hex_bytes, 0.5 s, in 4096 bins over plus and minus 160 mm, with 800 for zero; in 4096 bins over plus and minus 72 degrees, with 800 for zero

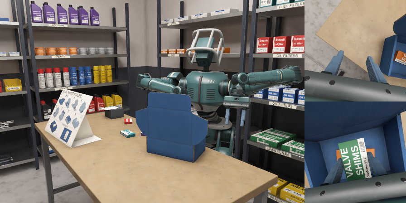R 106 403 1171, -16 95 -26, -86 -1 50, 55. L 370 322 1061, -20 91 -37, -86 2 50, 55. Base. Camera 1303, 0 20 98, 100 1 0

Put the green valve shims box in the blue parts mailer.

72B79EAC97F38018078A480080080080080080080A800800800
